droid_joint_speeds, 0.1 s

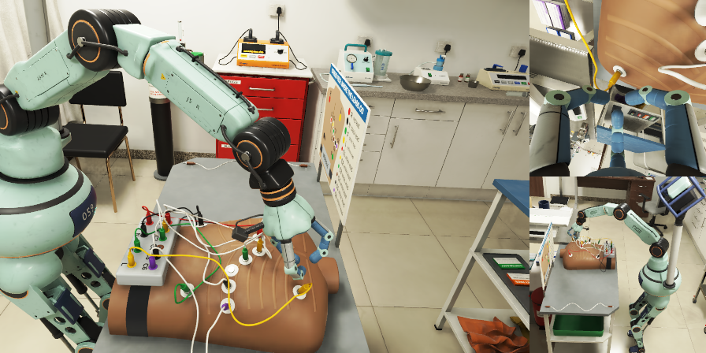R joints 29 48 63 9 41 -107, 651 -342 157, 38 -14 -92, 30 95 -2, 25, tips 0 -21 133, 17 10 132, -18 10 133. Torso joints 303. Base. Camera 538 -828 631, 5 86 -50, 100 -2 6

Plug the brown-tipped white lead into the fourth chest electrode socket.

[-0.20, -0.45, 0.58, -0.12, 0.05, 0.10, 0.82, 0.000, 0.000, 0.000, 0.000, 0.000, 0.000, 0.000, 0.000, 0.000, 0.000, 0.000, 0.000, 0.00]
